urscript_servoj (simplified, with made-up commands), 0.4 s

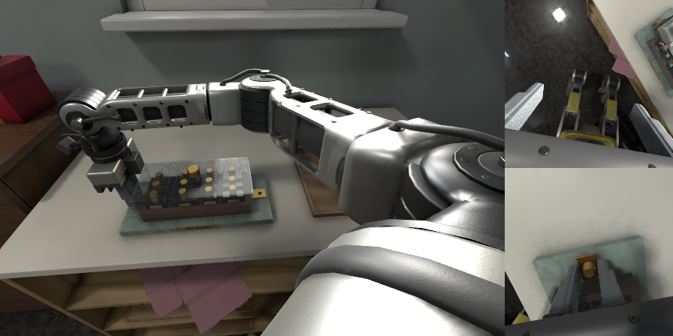R joints 81 24 -84 77 -98 90 2, 518 -109 47, 0 0 -100, 77 -64 0, 23. L joints 148 26 -111 91 141 -98 59, 360 99 379, 0 0 -100, 0 -100 0, 110. Torso joints 296. Base. Head -46 42. Camera 98 -60 426, 52 -53 -67, -72 -70 0
right: servoj([1.4146, 0.4213, -1.4710, 1.3411, -1.7139, 1.5714, 0.0405])
right: rq_move(202)
left: servoj([2.5798, 0.4489, -1.9322, 1.5807, 2.4535, -1.7185, 1.0291])
left: rq_move(0)
set_torso([0.296])
set_base([0.000, 0.000, 0.0000])
set_head([-0.8018, 0.7319])

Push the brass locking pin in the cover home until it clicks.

right: servoj([1.4419, 0.4230, -1.4571, 1.3480, -1.6950, 1.6027, 0.0444])
right: rq_move(203)
set_base([0.000, 0.000, -0.0004])
set_head([-0.8005, 0.7316])
